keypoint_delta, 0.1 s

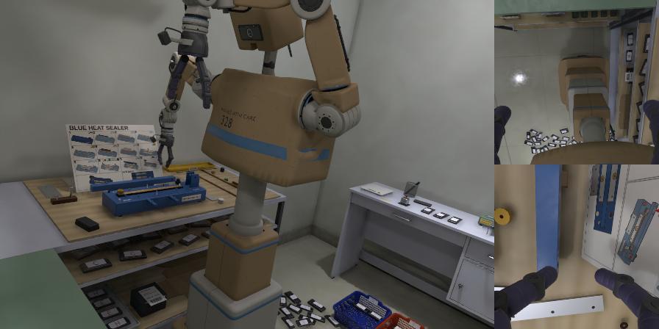R -341 485 1637, 0 100 -1, -71 0 70, 36, tips 0 -27 146, 0 26 147. L -132 76 835, 0 100 0, -69 0 72, 126, tips 0 75 146, 0 -74 147. Base. Camera 600, 4 25 97, 99 -15 0

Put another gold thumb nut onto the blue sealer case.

R502505510503499495499500504i500500500 L500500500 B500500500
